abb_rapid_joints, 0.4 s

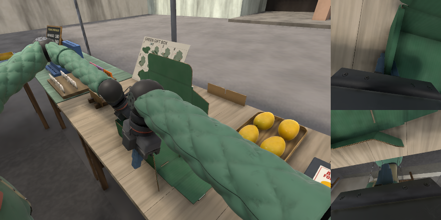R joints 103 54 -90 138 116 -85 85, 458 -139 109, -21 13 -97, -3 -99 -13, 0. L joints 106 48 -107 134 71 -77 89, 620 135 20, 39 0 -92, -1 -100 0, 9. Torso joints 461. Base. Camera 298 -484 513, 53 66 -53, 76 -65 -5
T_ROB_R: MoveAbsJ [103.3,54.0,-89.8,137.9,116.2,-85.2,84.7], vmax, fine, tool0;
T_ROB_R: g_MoveTo 0.0;
T_ROB_L: MoveAbsJ [106.0,48.0,-107.0,134.0,70.7,-77.3,88.5], vmax, fine, tool0;
T_ROB_L: g_MoveTo 9.2;
Set_torso [460.8];
Set_base [0.0,0.0,0.0];

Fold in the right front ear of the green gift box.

T_ROB_R: MoveAbsJ [97.2,57.9,-93.2,139.7,103.0,-80.3,81.6], vmax, fine, tool0;
T_ROB_L: MoveAbsJ [104.9,47.9,-108.0,134.5,66.5,-76.7,90.1], vmax, fine, tool0;
T_ROB_L: g_MoveTo 0.0;
Set_base [-0.1,0.0,0.0];
